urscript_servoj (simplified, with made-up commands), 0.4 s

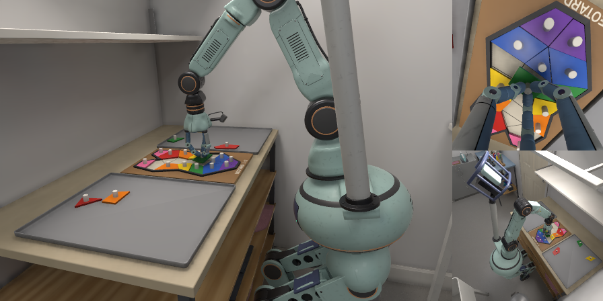R joints 1 8 120 -9 42 -79, 371 -30 51, -3 -10 -99, 9 99 -10, 8, tips 0 -12 146, 11 6 146, -9 5 146. Torso joints 154. Base. Camera -13 917 404, 28 -90 -33, -96 -28 -4
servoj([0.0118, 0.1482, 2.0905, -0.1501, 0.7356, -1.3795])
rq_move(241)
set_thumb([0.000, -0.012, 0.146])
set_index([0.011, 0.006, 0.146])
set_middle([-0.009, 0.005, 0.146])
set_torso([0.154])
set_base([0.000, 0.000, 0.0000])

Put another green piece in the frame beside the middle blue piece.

servoj([0.0112, 0.1551, 2.0913, -0.1503, 0.7311, -1.3783])
rq_move(255)
set_thumb([0.000, 0.002, 0.138])
set_index([-0.007, -0.005, 0.134])
set_middle([0.009, -0.005, 0.133])
set_base([0.000, 0.000, -0.0002])
